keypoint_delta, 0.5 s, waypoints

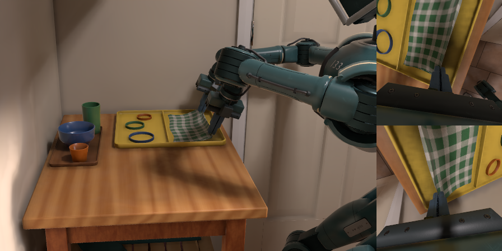R 60 527 1626, -36 92 17, -93 -34 -15, 2. L 87 527 1406, -35 92 17, 93 33 16, 2. Base. Camera 1320, 1 34 94, 100 -2 0

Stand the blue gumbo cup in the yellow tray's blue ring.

R510502502518507501485495496 L511503501516506502482493496 B500500500
